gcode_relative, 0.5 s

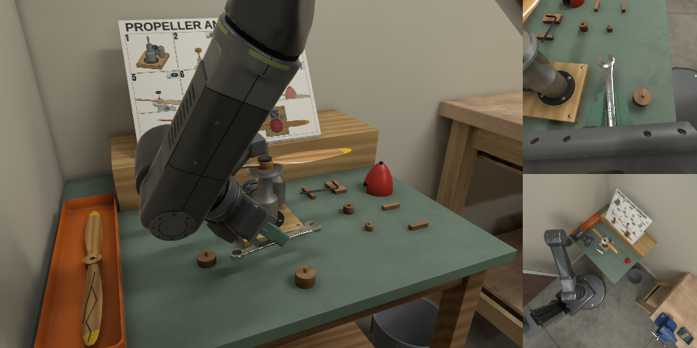R 473 218 61, 14 -69 -71, -98 -20 0, 13. Base. Camera 17 411 396, 85 -32 -42, -35 -94 -1

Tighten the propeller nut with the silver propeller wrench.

G91 G1 X-6.4 Y19.7 Z91.5 A-0.7 B-0.7 C33.7 S0.1
